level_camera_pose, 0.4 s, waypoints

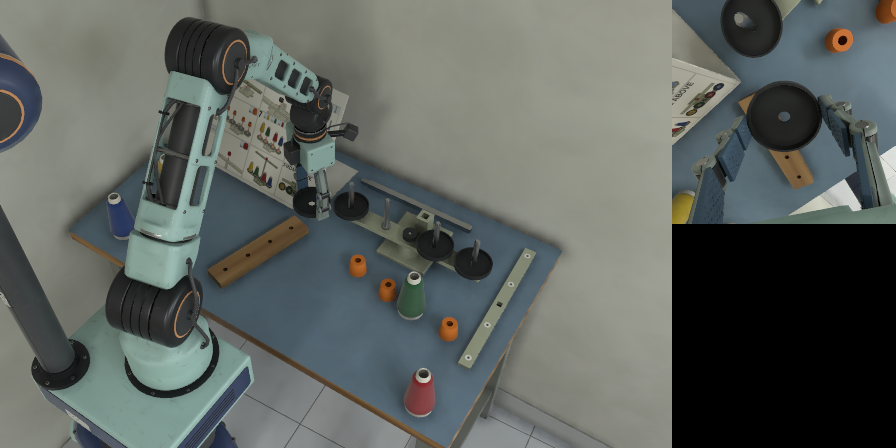R -59 1162 1084, -1 100 0, 48 1 -88, 78. Base. Camera 2083, -1 75 66, 100 1 0
R485791521499600500548501412078 B500500500

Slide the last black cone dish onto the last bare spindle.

R519787524499600500502500400075
